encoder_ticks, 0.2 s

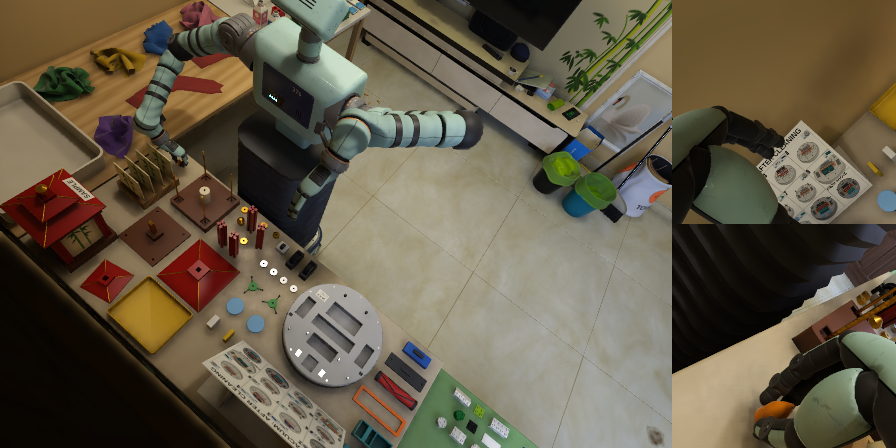R joints 2 56 -32 93 113 -79 -76, 255 -314 27, 0 0 -100, -26 97 0, 8, tips 13 28 104, 21 48 105, 6 49 105. L joints 11 127 19 123 131 -74 68, 365 293 555, 1 0 -100, -100 -1 -1, 81, tips 13 10 103, 18 -89 104, 3 -90 105. Torso joints 355. Base. Camera 822 512 1320, -51 -15 -85, -59 78 22
2072,2685,1688,3112,3336,1144,1181,8,13,28,104,21,48,105,6,49,105,2173,3492,2267,3447,3534,1202,2817,81,13,10,103,18,-89,104,3,-90,105,355,0,0,2048

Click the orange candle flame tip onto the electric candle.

2066,2727,1700,3171,3358,1140,1220,0,14,36,102,19,43,103,5,45,103,2174,3492,2266,3448,3534,1201,2817,81,13,10,103,18,-89,104,3,-90,105,355,0,0,2048
